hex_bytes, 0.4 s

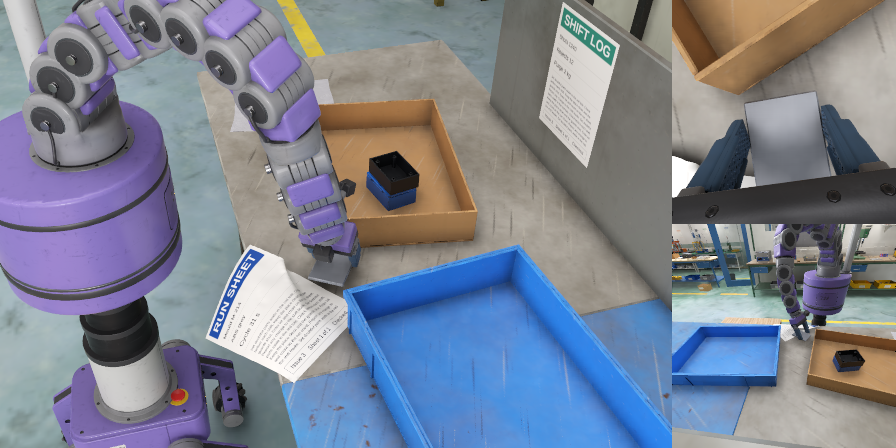R -5 933 1029, 13 88 45, 95 1 -30, 69. Base. Camera 978, 0 64 77, 100 1 0

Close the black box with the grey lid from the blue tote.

85F9E57DA6477F0B2E5F5800800800
